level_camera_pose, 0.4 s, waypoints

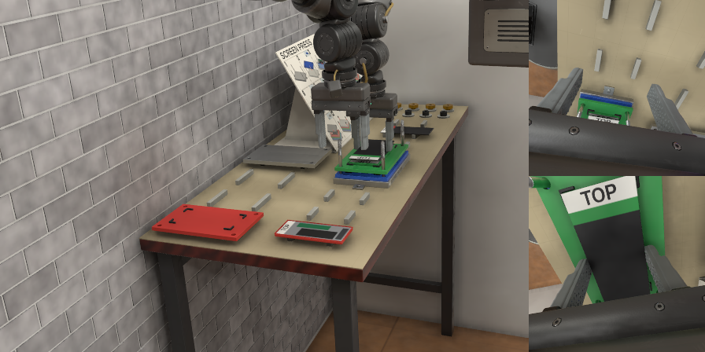R 213 504 1522, 0 100 0, -90 0 43, 67. L 126 432 1335, 0 100 -1, -90 1 43, 81. Base. Camera 569, -3 35 94, 100 9 0
R553626630500600500410500543067 L531608584500600499410501543081 B500500500

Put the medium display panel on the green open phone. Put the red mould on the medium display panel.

R553627630500600500410500543065 L532608584500600499410501543081
